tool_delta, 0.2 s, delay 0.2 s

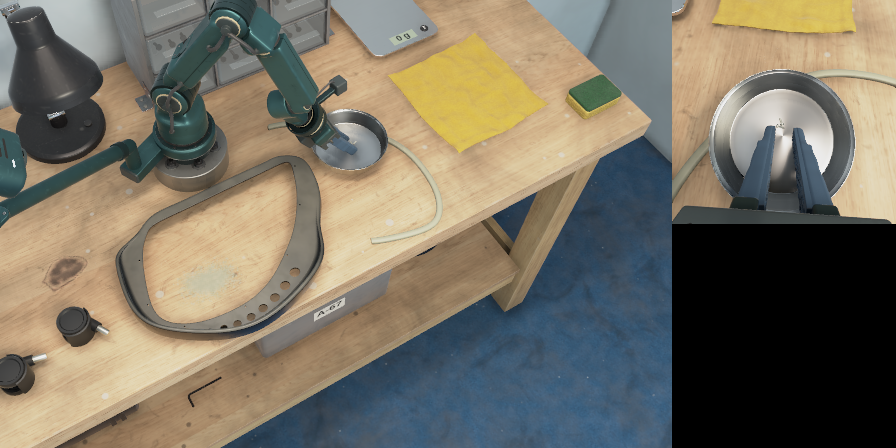R 63 1163 918, 50 82 29, 51 0 -86, 19. Camera 1194, 3 84 53, 100 -4 0

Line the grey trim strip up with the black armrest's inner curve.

R512500484500500500500
